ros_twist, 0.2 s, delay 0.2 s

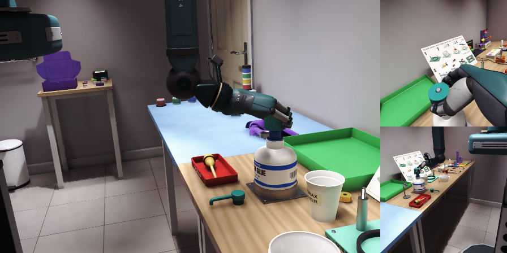R 618 -65 188, 69 44 -58, 53 -85 0, 44, tips 15 12 124, 21 71 125, 4 72 126. Base. Camera 266 -808 414, 19 94 -28, 97 -21 -7

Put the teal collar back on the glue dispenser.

twist: {linear: {x: 0.000, y: -0.002, z: -0.065}, angular: {x: -0.01, y: 0.00, z: -0.01}}
gripper: {position: 0.030}
thumb: {thumb_x: 0.000, thumb_y: 0.000, thumb_z: 0.000}
index: {index_x: 0.000, index_y: 0.000, index_z: 0.000}
middle: {middle_x: 0.000, middle_y: 0.000, middle_z: 0.000}
cmd_vel: {linear: {x: 0.000, y: 0.000}, angular: {z: 0.00}}
